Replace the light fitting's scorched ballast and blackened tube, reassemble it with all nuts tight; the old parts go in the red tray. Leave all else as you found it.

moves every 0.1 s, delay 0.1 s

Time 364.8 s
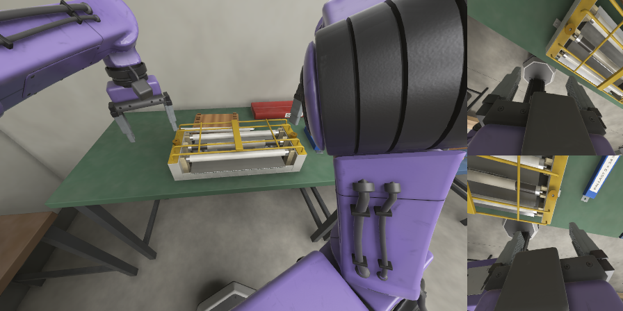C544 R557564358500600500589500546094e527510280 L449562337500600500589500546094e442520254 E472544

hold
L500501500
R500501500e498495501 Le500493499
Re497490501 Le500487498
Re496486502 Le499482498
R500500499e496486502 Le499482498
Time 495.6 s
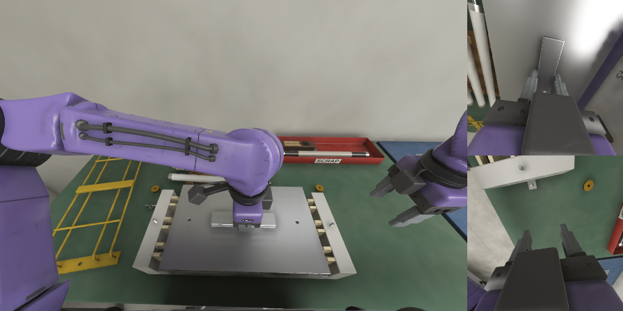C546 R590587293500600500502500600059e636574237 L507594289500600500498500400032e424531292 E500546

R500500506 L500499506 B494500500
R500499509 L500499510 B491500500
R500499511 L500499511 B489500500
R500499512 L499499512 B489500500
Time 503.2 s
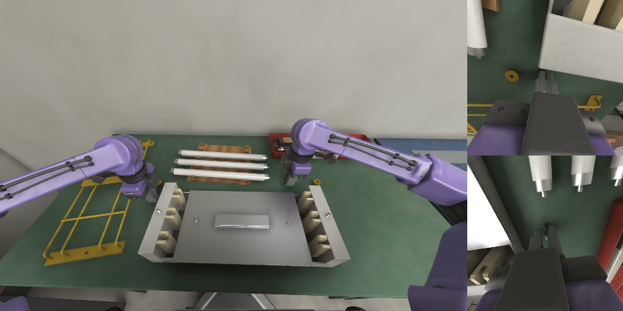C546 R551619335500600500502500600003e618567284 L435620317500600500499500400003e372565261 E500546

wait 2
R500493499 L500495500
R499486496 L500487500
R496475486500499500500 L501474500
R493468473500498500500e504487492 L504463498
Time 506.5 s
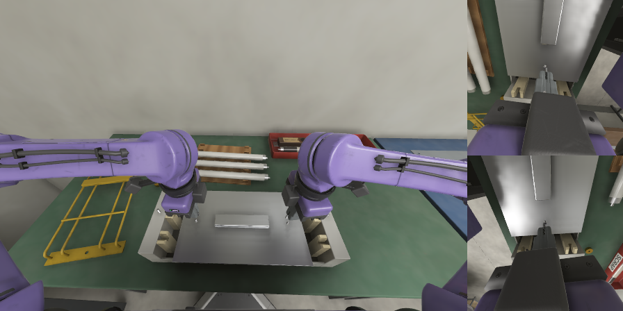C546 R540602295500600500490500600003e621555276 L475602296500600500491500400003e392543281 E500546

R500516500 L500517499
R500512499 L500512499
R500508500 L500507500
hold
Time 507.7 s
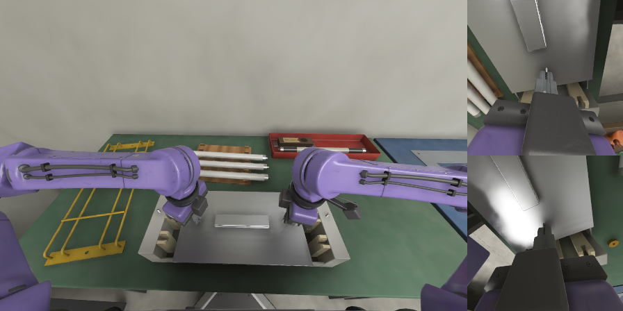C546 R540609295500600500543500590003e621555276 L475609297500600500441500419003e391553286 E500546

R500502500500568501500e499486493 L500501499500567500500
R500502500500568501500 L500501499500567500500
R500501501500568500500e498487494 L500501499500567500500e501522508
R500501501500568500500 L500501499500566500500
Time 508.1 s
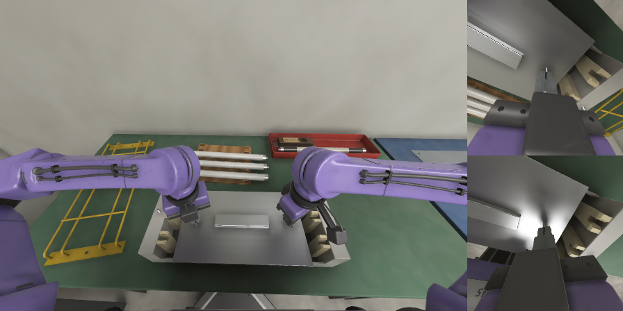C546 R540609295500600500595500531003e621550273 L475609297500600500401500486003e391560288 E500546

R501501501500568500500 L500501499500566500500e502525507
R501501500501568500500e497484492 L500501499500567500500
R501501500501568500500 L500500499500567500500
R501501500500566500500 L500500499500567500500
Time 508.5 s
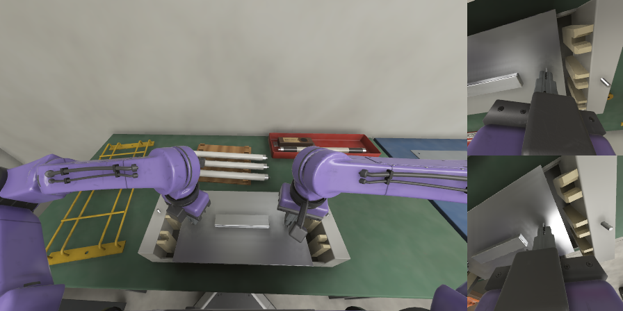C546 R540609295500600500592500462003e620545271 L475609297500600500415500552003e392567290 E500546

R501501500500559500500 L500500499500567500500e505525506
R501501500500548500500e492478489 L500500499500565500500
R501501500500531500500 L500500499500558500500
L500500499500547500500
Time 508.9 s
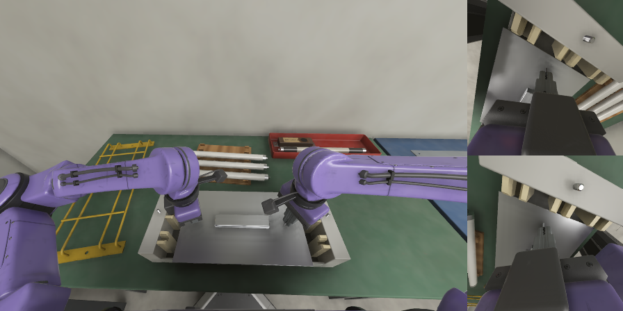C546 R540609295500600500545500411003e618539268 L475609296500600500477500597003e393575292 E500546

L500500499500530500500
hold
hold
hold
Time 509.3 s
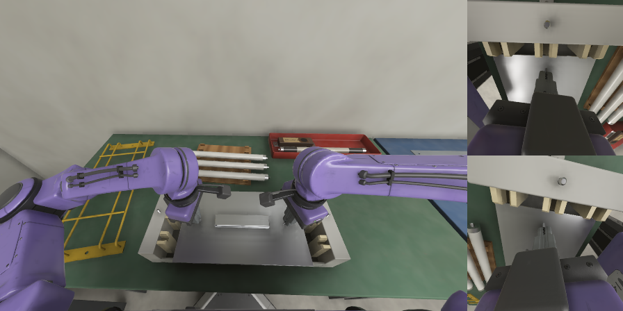C546 R540609295500600500533500406003e617536267 L475609297500600501519499598003e395579293 E500546

hold
R501501500500500499540 L500500499499501500540
hold
hold
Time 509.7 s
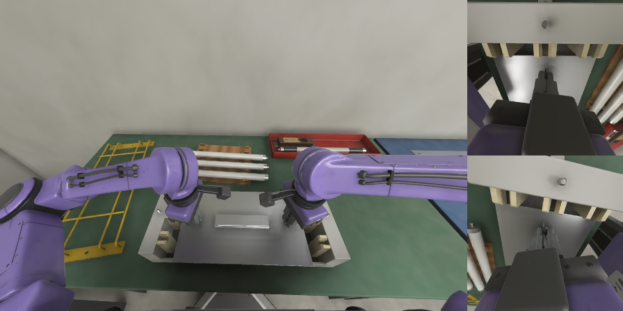C546 R540609295500600500533500406041e617536267 L475609296500600500521500598036e394579293 E500546

R500499500
hold
hold
R500500500500493500500 L500500500500492500500
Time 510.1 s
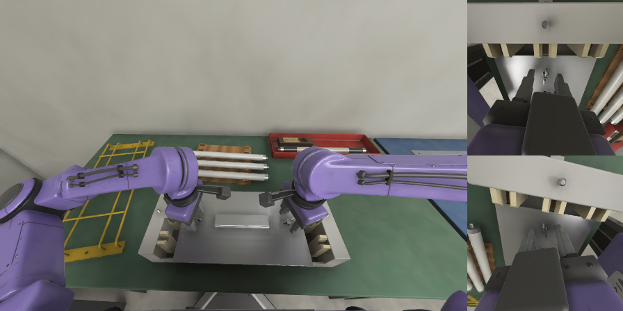C546 R540609295500600500533500406043e617536267 L475609296500600500521500598043e394579293 E500546

R500500500500480500500 L500500500500479500500
R500500500500463500500e506514506 L500500500500463500500e498487499
R500500500500447500500 L500500500500448500500
R500500500500437500500 L500500500500438500500
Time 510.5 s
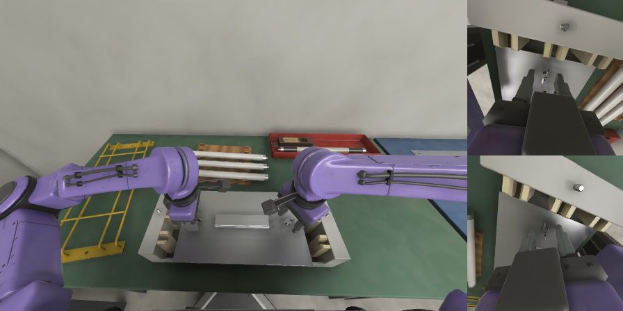C546 R540609295500600500558500418043e617538268 L475609296500600500492500600043e394577292 E500546

R500500500500433500500e507520509 L500499500500433500500e496475495
R500500500500432500500 L500499500500432500500
R500500500500432500500 L500500500500432500500e497476494
R500500500500432500500 L500500500500432500500e498477494
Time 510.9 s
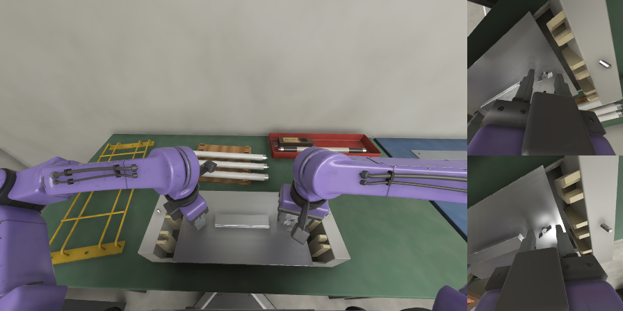C546 R540609295500600501600500495043e620546271 L475609296500600500417500556043e392566290 E500546

R500500500500432500500 L500500500500431500500
R500500500500432499500e502517508 L500500500500431500500e499477494
R500500500500432499500 L500500500500432500500
R500500500500431499500 L500500500500432500500e500479493
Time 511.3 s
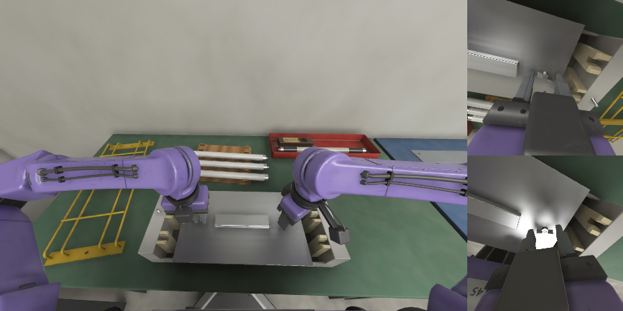C546 R540609295500600501578500562043e621550273 L475609296500600500401500487043e391560289 E500546

R500500500500431500500 L500499500500432500500
R500500500500431500500e501517507 L500499500500432500500e501479492
R500500499500432500500 L500499500500432500500
R500501499500432500500 L500500500500432500500e502479491
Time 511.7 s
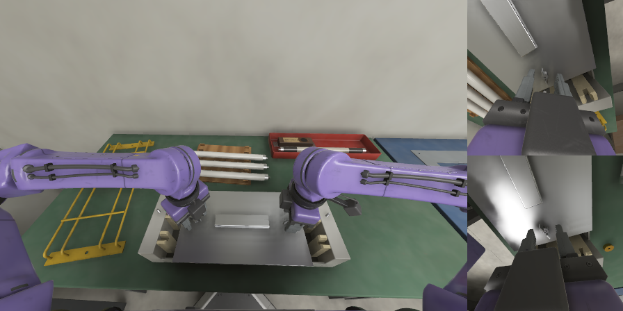C546 R540609295500600500507500600043e622556275 L475609296500600500442500418043e392552286 E500546

R500501500500432499500 L500500500500431500500
R500500500500432499500e499516507 L500500499500431500500e503478490
R500500500500432500500 L500499500500432500500
R500500500500432500500 L500500500500432500500e505478489
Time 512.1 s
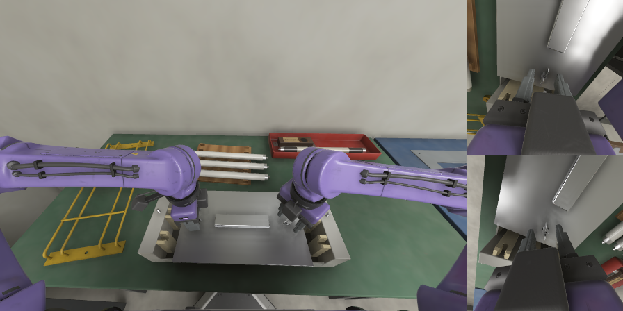C546 R540609295500600500432500573043e622561277 L475609296500600500522500402043e393544282 E500546

R500500500500431500500 L500500500500432500500
R500500500500431500500e498517506 L500500500500432500500e507477487
R500500500500431500500 L500499500500432500500
R500500500500432500500 L500500500500432500500e510476486
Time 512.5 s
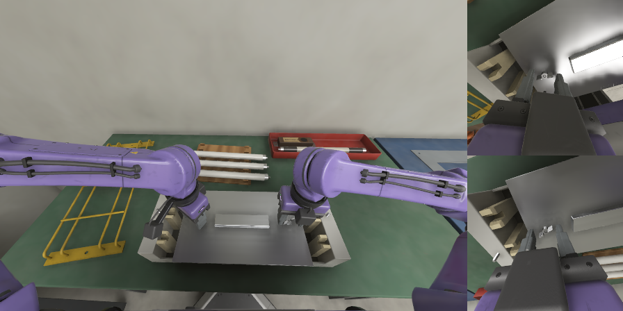C546 R540609295500600500400500499043e621566279 L475609296500600500586500449043e395536278 E500546

R500500500500432500500 L500500500500431500500
R500500500500432500500e497519506 L500500500500431500500e512475483
R499500500500432500500 L500499500501432500500
R500500500500432500500 L500499500501432500500e517474481
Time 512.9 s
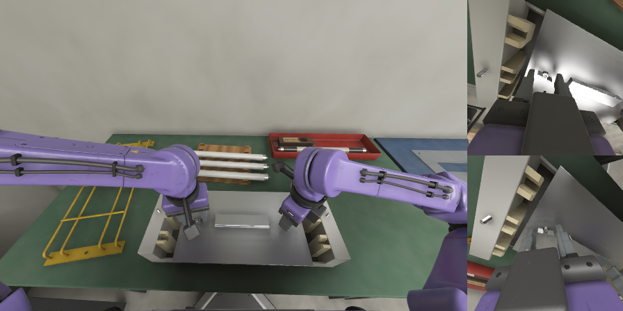C546 R540609295500600500441500419043e620574282 L475609296500600500592500539043e401525271 E500546

R500500500500432500500 L500499500500432500500
R500500499500436500500e495521505 L500500499500437499500e520476480
R500501500500445500500 L500500500500445500500
R500501500500461500500 L500500500500461500500
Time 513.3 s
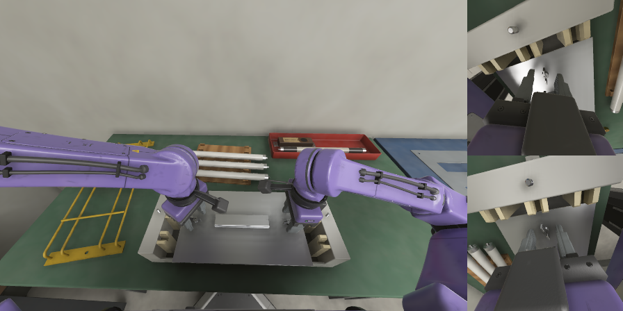C546 R540609295500600500507500400043e619579283 L475609296500600500546500589043e406518265 E500546

R500500500500479500500 L499500500500478500500
hold
hold
L500500500
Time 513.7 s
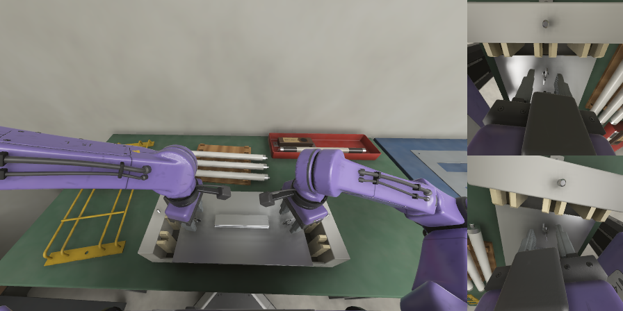C546 R540609295500600500533500405043e618583284 L475609296500600500520500598043e410513261 E500546

R500500500500500500500
hold
R500500500500500500460 L500500500500500500460
R500500500500500500460 L500500500500500500460
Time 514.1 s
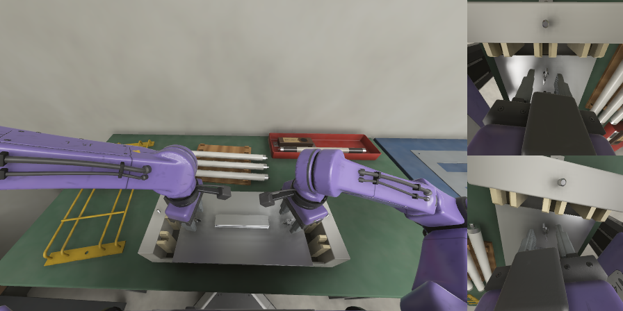C546 R540609295500600500533500406043e618583284 L475609296500600500520500598043e410513261 E500546

R500500500500500500469 L500500501500500500460
Le498502502
hold
hold
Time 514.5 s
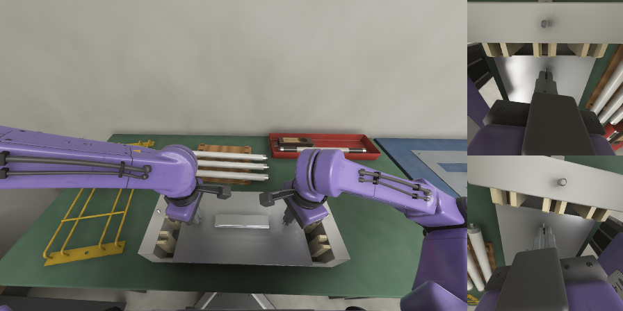C546 R540609295500600500533500405003e618583284 L475609297500600500520500598003e410514262 E500546

R500500500500507500500 L500500500500508500500
R500500500500521500500 L500500500500521500500
R500500500500538500500 L500500500500538500500e484515514
R500500500500553500500e504485497 L500500500500553500500e479522520
